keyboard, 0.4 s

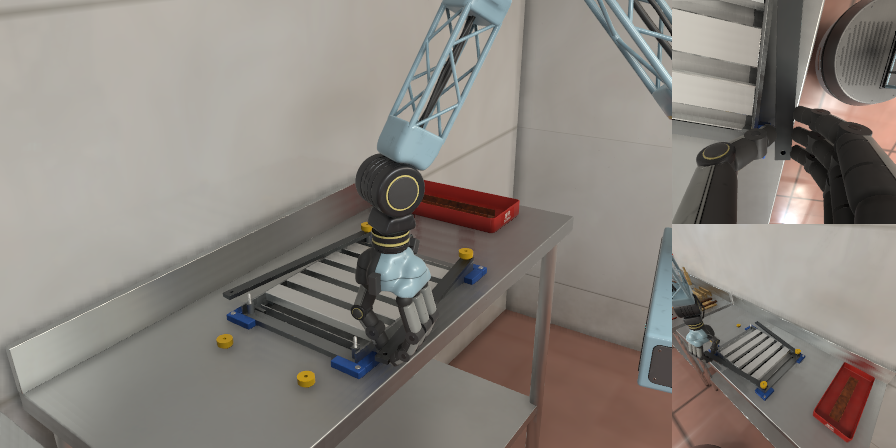R 65 618 923, 1 100 -1, 86 -1 -51, 17, tips 0 -21 175, 30 19 178, 0 19 178, -30 20 177. Camera 665, -2 40 92, 100 5 0

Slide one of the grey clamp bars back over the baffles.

> a7 r14 w5 k3 e1 l1 x15
